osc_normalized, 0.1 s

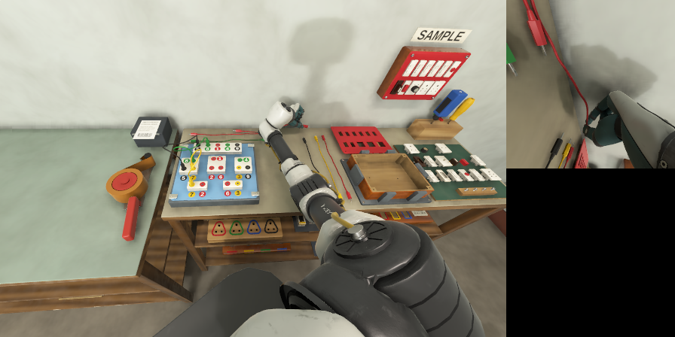R 500 -669 59, -37 -67 -64, 86 -51 4, 0, tips 15 38 124, 16 55 125, 6 44 68, -10 42 60, -22 40 54. Base. Head -38 46. Camera 95 -55 578, 48 -42 -77, -61 -79 5

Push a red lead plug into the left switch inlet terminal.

[0.043, 0.055, 0.115, -0.111, 0.091, 0.053, 1.00, 0.000, 0.000, 0.000, 0.000, 0.000, 0.000, 0.000, 0.000, 0.000, 0.000, 0.000, 0.000, 0.000, 0.000, 0.000, 0.000, 0.000, 0.000, 0.000, 0.000]
